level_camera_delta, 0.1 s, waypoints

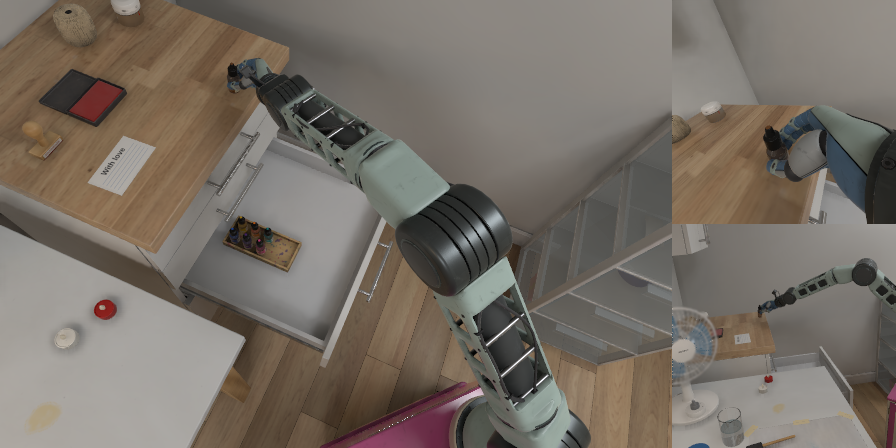R -158 705 701, -80 56 22, 26 0 96, 21, tips 13 21 104, 20 55 105, 6 55 106, -8 34 51, -17 33 46. Camera 1631, 8 89 45, 100 -9 0

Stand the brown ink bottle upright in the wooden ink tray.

R510485493500500500486t502515496i499492498m500493497r500500500l500499499
